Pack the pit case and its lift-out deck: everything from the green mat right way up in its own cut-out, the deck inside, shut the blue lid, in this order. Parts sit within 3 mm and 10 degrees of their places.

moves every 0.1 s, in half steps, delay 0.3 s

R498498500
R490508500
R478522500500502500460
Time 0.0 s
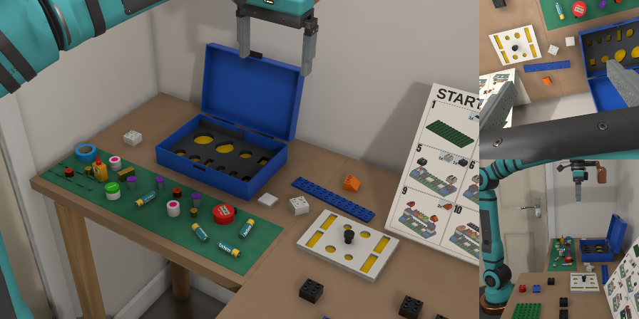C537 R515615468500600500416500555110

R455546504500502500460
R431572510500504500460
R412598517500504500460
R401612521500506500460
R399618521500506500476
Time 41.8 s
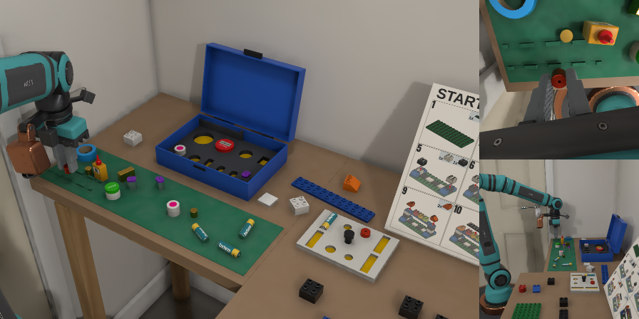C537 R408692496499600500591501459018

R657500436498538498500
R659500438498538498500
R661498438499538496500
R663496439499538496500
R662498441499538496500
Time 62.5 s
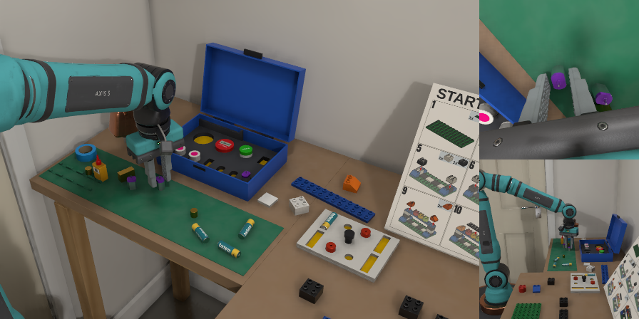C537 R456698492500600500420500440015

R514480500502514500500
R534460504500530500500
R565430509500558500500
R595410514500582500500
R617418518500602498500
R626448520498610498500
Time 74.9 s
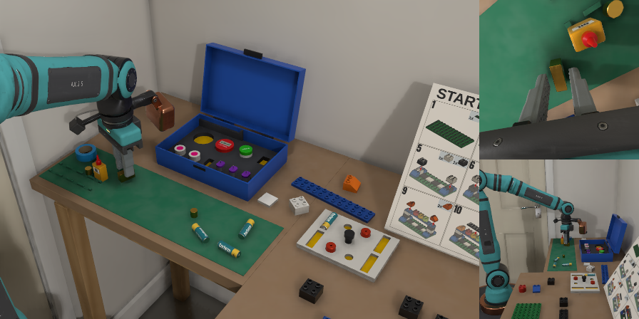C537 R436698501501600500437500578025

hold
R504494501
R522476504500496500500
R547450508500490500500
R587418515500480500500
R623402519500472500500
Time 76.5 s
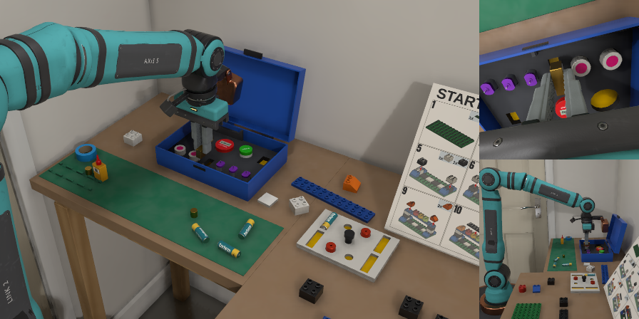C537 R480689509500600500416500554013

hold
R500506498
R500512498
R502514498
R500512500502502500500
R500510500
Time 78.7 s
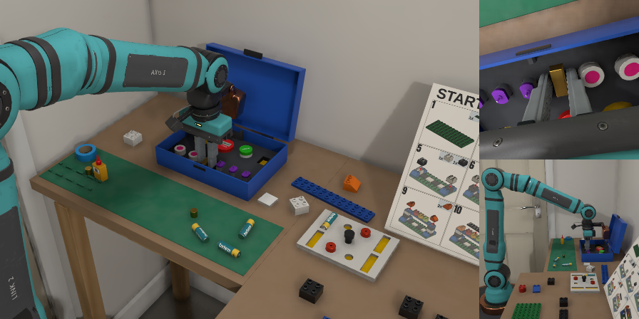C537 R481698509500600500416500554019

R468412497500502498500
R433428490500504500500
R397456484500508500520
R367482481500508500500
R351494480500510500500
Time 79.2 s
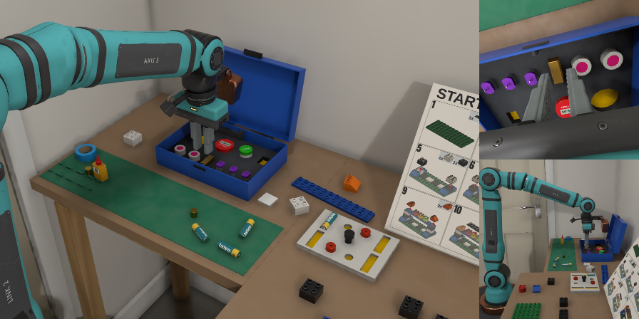C537 R478686508501600500416501555019

R343498479500510500500
R341498479500510502500
R343498479502510502500
R352500478502510502500
R380506479502508502500
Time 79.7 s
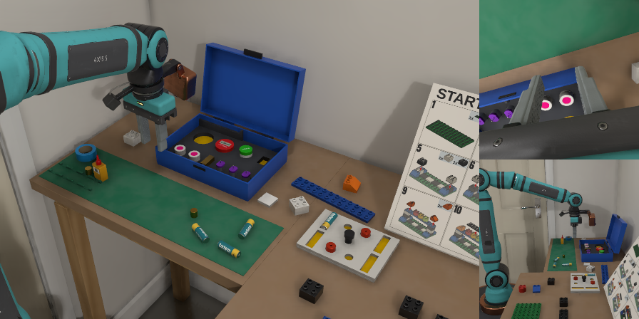C537 R450683505501600500420501560039

R412514481500506502500
R451512488
R477508494
hold
hold
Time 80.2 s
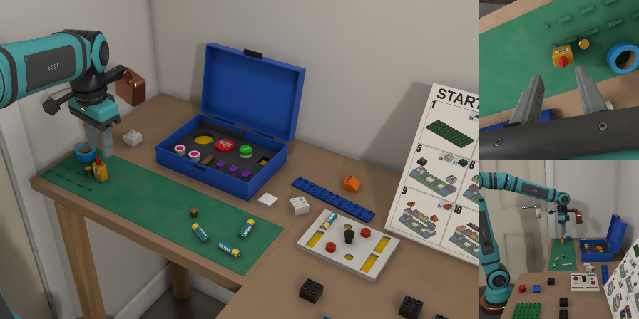C537 R423684501501600500424501565039

hold
R500514500
R500532500
R500546500
R500548500
R500542500
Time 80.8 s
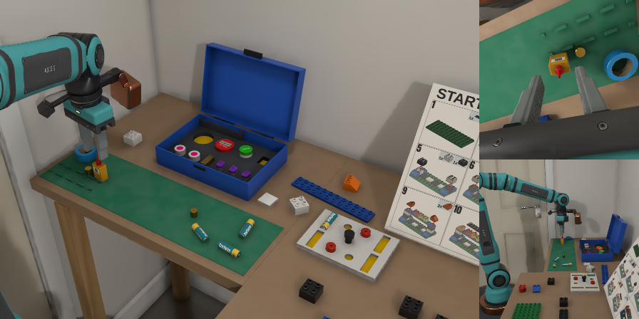C537 R422686501501600500424501565039

R500530500
R500518498
R500506498500500500480
hold
hold
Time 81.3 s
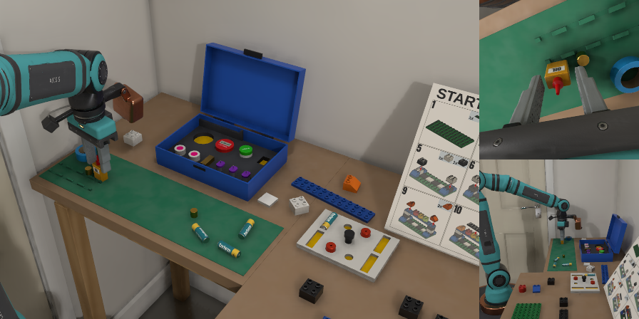C537 R422695501500600500424501565039

hold
R502496498
R518478501500508500500
R544454504500520500490
R586424509502538500500
R622408511500554500500
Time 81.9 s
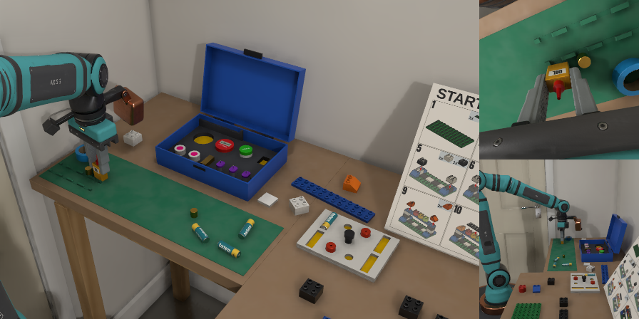C537 R422696501500600499424501565027

R646422515500566498500
R655448517498570498500
R659476517498572498500
R661488518498572498500
R663496518498572498500
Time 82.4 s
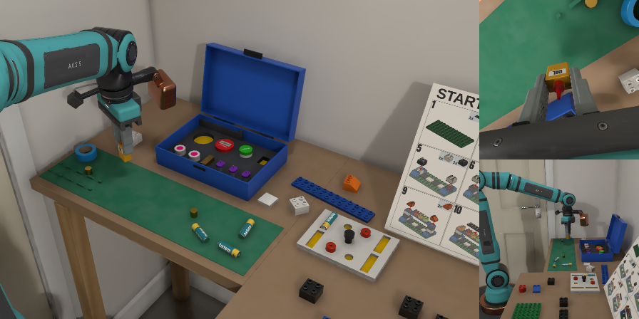C537 R440682503499600500446499584027

R666500516498572498500
R664502516500574498500
R661504518500574498500
R659520517500572498500
R651538516498568498500
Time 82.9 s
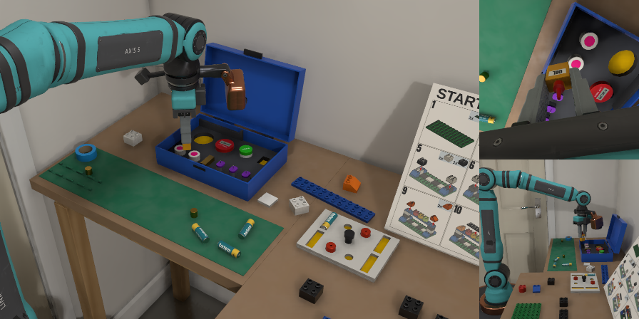C537 R474679508499600499496501600027

R624552511498556498500
R590550509498540498500
R550534505500524498500
hold
hold
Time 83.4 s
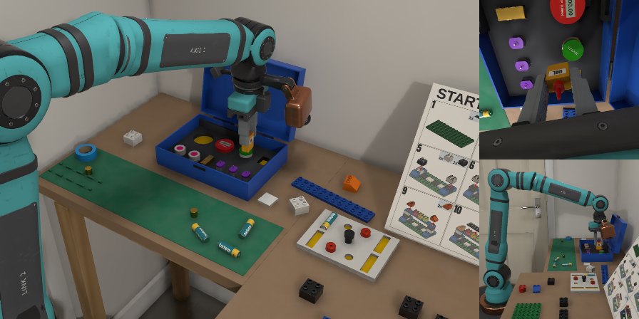C537 R506685511499600500545501589027

hold
hold
hold
hold
R498504498500498500500
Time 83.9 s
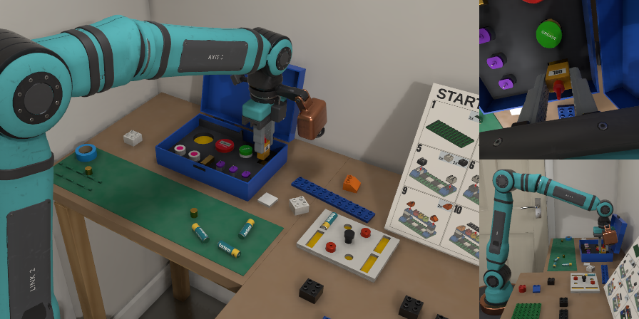C537 R513689512500600500554500584027

R499510496
R499514496
R500512498500498498500
R500510498
R498510498
hold
R498502500
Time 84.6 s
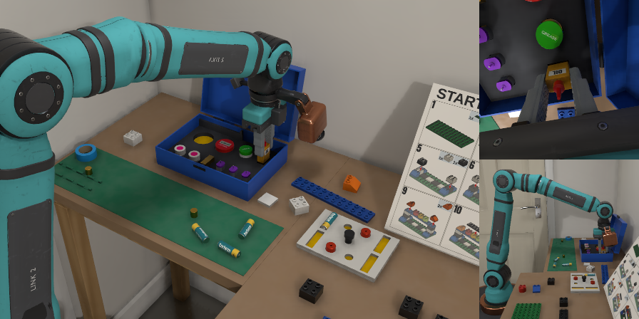C537 R513691512500600500553500585027

hold
hold
hold
R498504498
R498510498
R500510498
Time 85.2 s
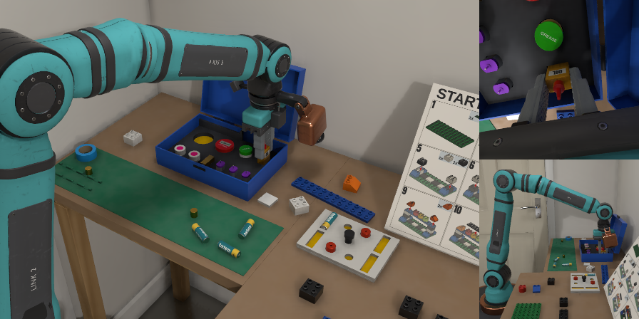C537 R513693512500600500553500585027

R500506500500500500514
R500500500500500500506
hold
hold
R498494498
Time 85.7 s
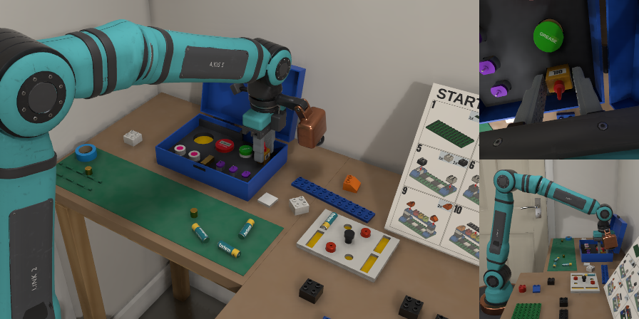C537 R513695512500600500553500585041

R498478498
R498456498
R498430498
R492416499500502500500
R467428502502508502500
R434454505501514504526
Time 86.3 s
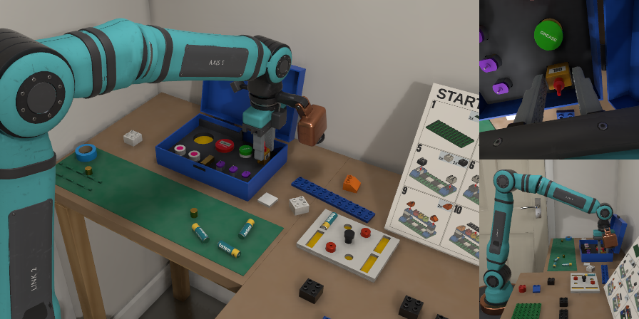C537 R513692512500600500553500585033

R397482509503522507500
R368494510505528507500
R349498515507532509500
R341498517508534510500
R341498517508534510500
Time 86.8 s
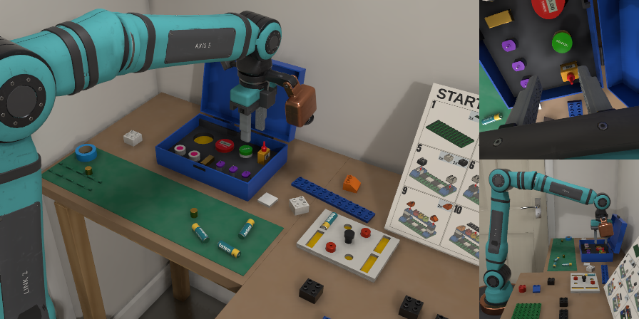C537 R505680512498600501559500581056

R341496517509534508500
R343498516511534508500
R343500516511534508500
R343500514511534508500
R344500512511532508500
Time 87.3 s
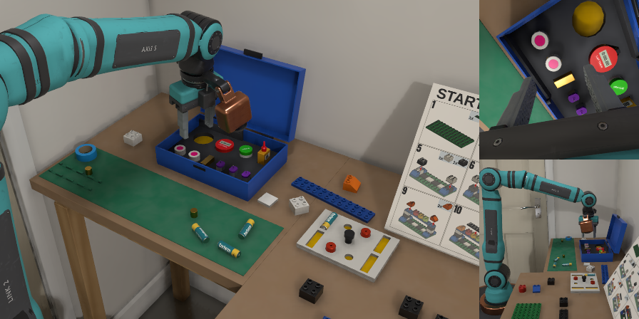C537 R472680516494600507577500564059

R344502512511532508500
R343510514511534506500
R345534516511534506500
R353556517511532506500
R384566512509524506500
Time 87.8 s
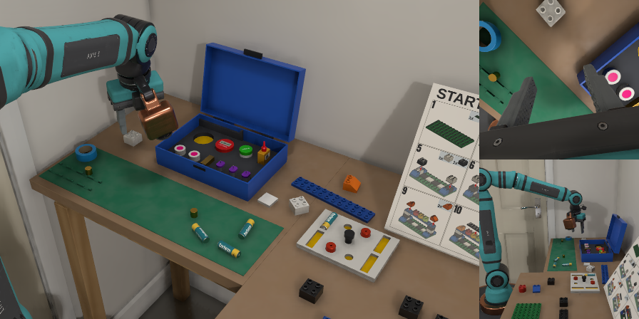C537 R439680519493598516590500544059

R417558508508518503500
R455536502
hold
R492504499
R498500498
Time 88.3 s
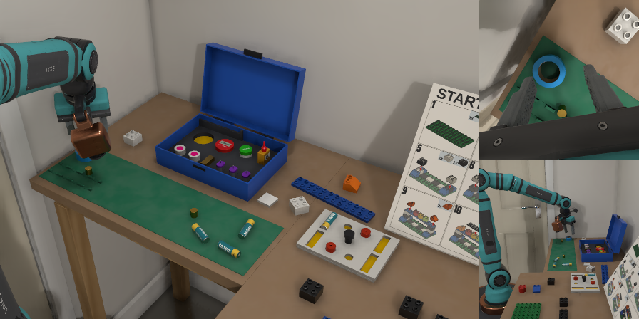C537 R412691522495597524597500523059

hold
hold
hold
hold
R502498498
hold
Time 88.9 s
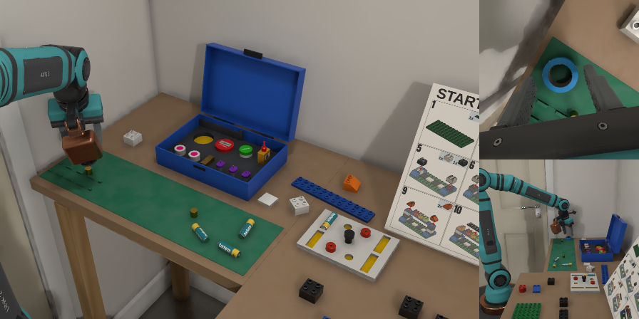C537 R409693522495597525598500522059

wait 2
R501512496
R501524496
R499532496
R499526496
hold
R501506496500500500480
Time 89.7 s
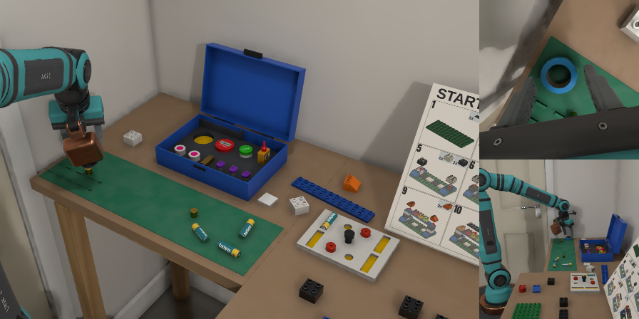C537 R410695522495597525598500522059

hold
hold
R500498498
R502494498
R520478501
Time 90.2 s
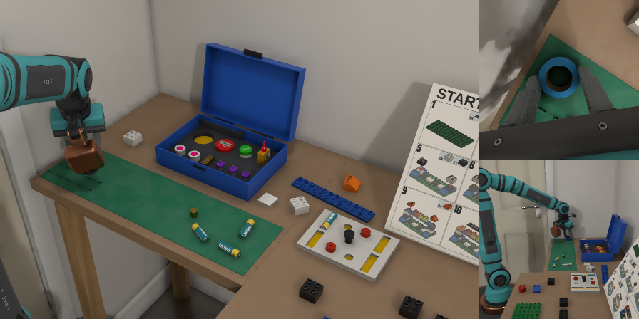C537 R409699522494597525598500522047

R546454506500500500490
R587416515
R622392523
R647400527
R659428530
R664462528
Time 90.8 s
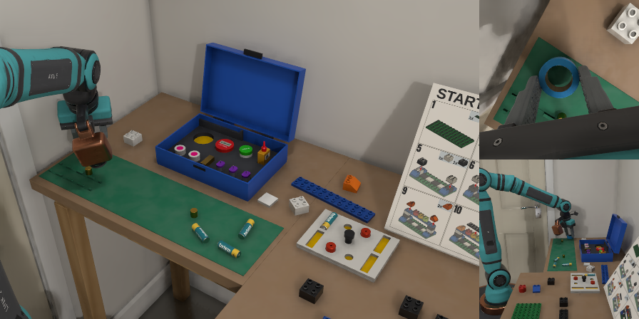C537 R416693523494597525598500522046

R664484524
R666496525
R662504526
R644530525
R618558520
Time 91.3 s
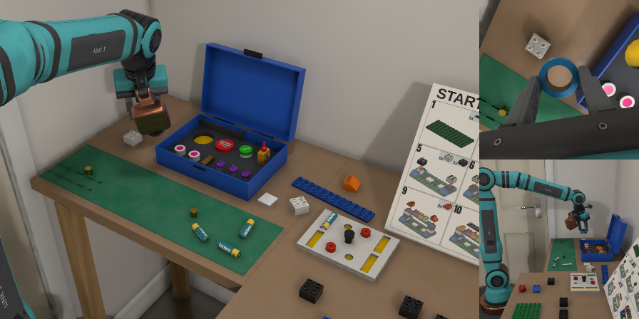C537 R448679529493597525598501522046

R575570513
R538564504
R512540500
hold
hold
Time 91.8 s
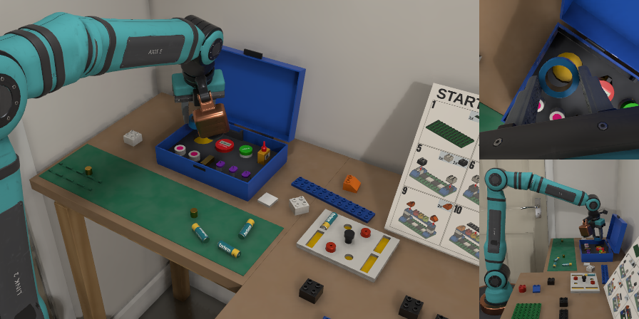C537 R477686534494597525598501522046

hold
hold
R496506499
R494512499
R494514499
R496512497
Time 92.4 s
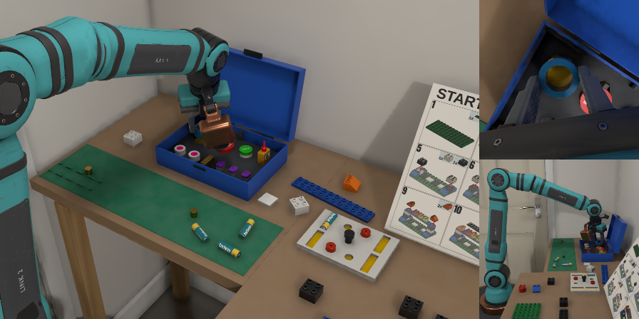C537 R478691534494597525598500522046

R498512498
R500510498
R500506500
hold
hold
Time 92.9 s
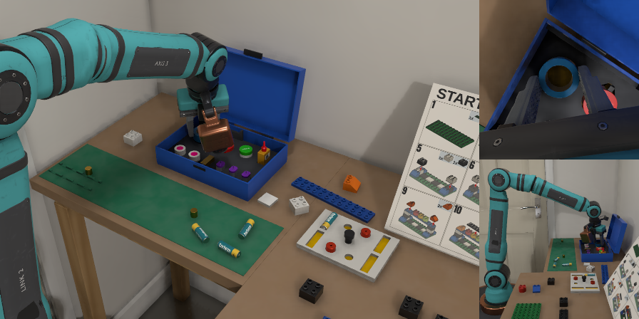C537 R477694534494597525598500522046

hold
R500504498
R500510498
R500510498
R498506498500500500515
R498500498500500500506
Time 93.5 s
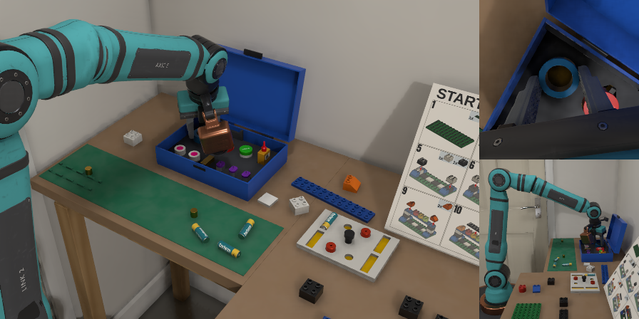C537 R477696535494597525598500522046

hold
hold
R500494498
R500476498
R500456498
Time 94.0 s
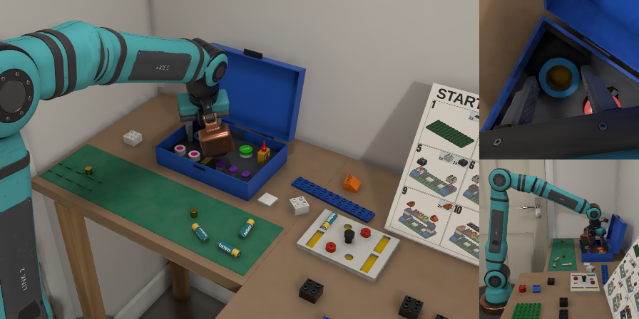C537 R477697535494597525598500522052

R499444496
R491444494
R467462482496500499500
R434480468492500499473
R396492454488500498500
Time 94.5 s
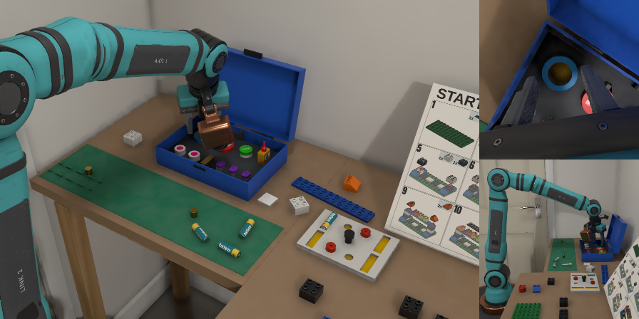C537 R478691534494597525598500522052

R370496443486500498500
R355496436484498497500
R352498430482498497500
R352498426482498497500
R353500424482500497500
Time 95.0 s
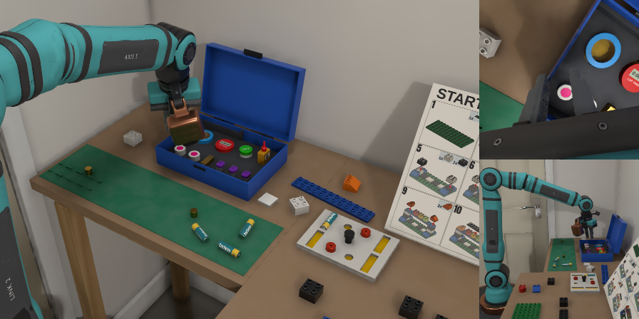C537 R460687526496598518598500521025

R352506426482500497500
R358516429482500499500
R382530441486500500500
R414536459490500500500
R450530475
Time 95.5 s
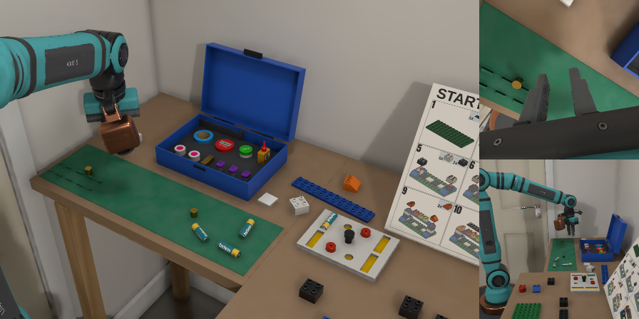C537 R429688511499600506598499522025

hold
hold
hold
hold
R500514500
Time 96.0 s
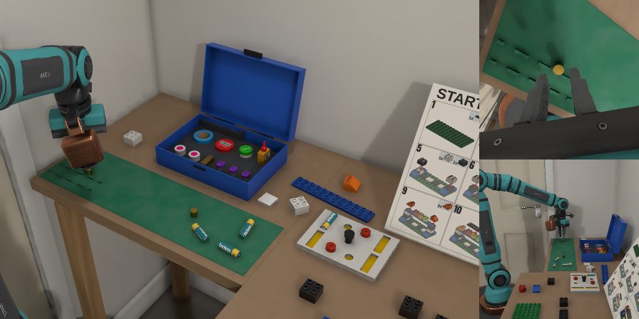C537 R414694504500600500598500521025

R500530502
R499536504
R499530504
R500518500
R500508498500498500482
hold
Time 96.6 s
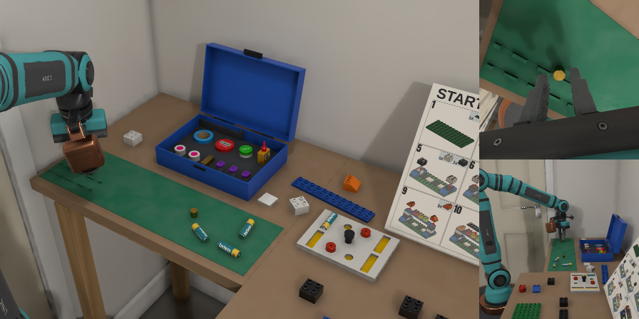C537 R414698505500600500598500522025

hold
hold
R502494498
R517476493
R541452485500498500500
R582426472500496500500
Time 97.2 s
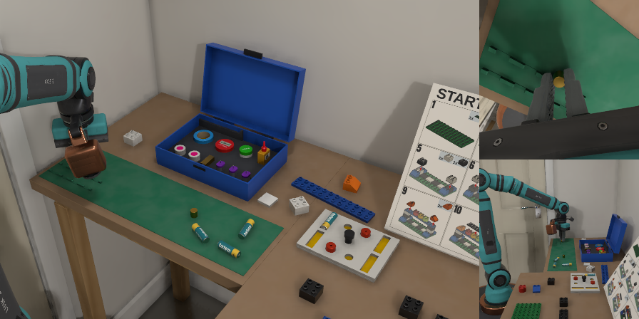C537 R414700505500600500597500522014

R617416459500494500500
R640432453500494498500
R651460449500492498500
R656484446500492498500
R656496444498492498500
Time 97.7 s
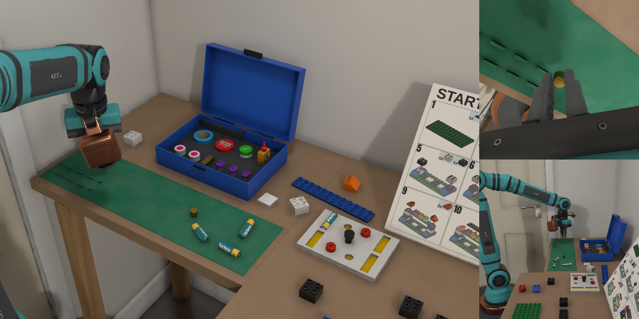C537 R426690502499600500597501524014

R656498444498492498500
R654500445499492496500
R656498446499492496500
R658500444499492496500
R660500444498492498500
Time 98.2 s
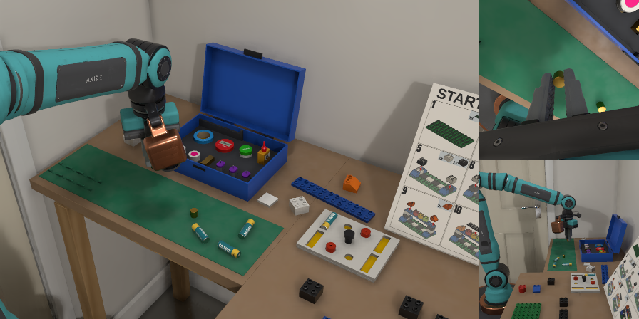C537 R458685491498600500595502530014

R660502444498492498500
R660500444498492498500
R658498444498492498500
R654498443500492498500
R650498445500492498500
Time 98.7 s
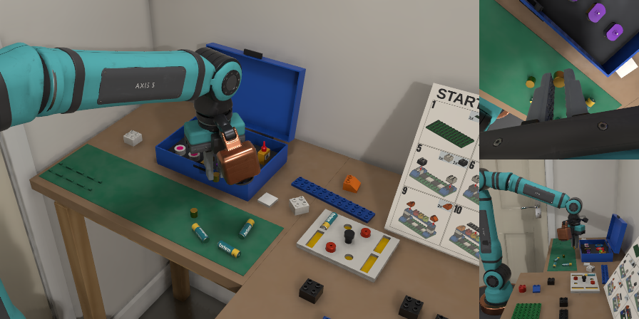C537 R491686480499600500593501536014

R649500447500492498500
R651504449498492498500
R653518447498492498500
R649536449498494498500
R621548456498494498500
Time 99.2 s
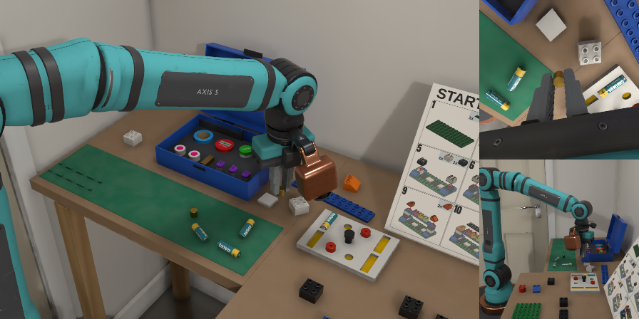C537 R523685469499600500591501542014

R589550469
R548534482
R522516492
hold
hold
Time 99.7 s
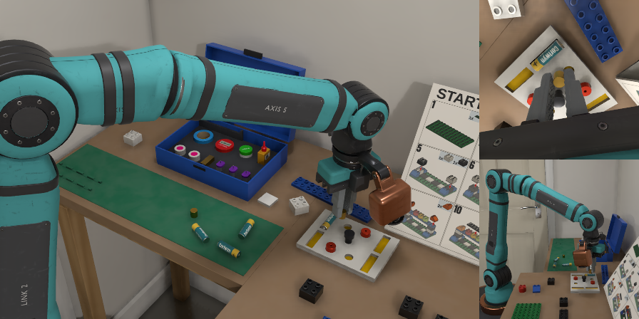C537 R552693459499600500589501546014

hold
hold
hold
R496498501
R494498501
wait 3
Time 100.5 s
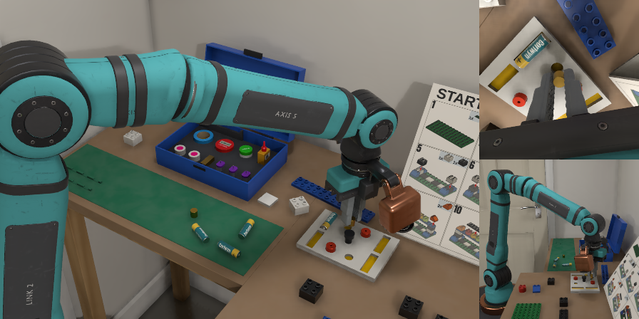C537 R555695458500600499589501546014

R495502503
R493508507
R493512507
R493512505
R496514501
R496514499
